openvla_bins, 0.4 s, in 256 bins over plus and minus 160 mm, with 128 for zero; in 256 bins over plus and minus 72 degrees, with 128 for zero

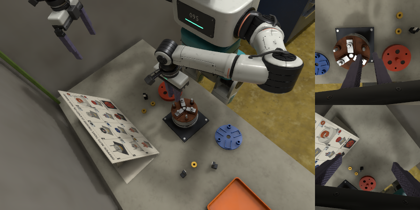R -293 -250 786, 17 49 86, 23 -86 45, 128. L 70 -37 813, 16 48 86, -71 -55 44, 27. Base. Camera 866, -16 -49 -86

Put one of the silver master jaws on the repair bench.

128 128 128 128 128 128 255 137 163 112 130 134 137 54 128 128 128
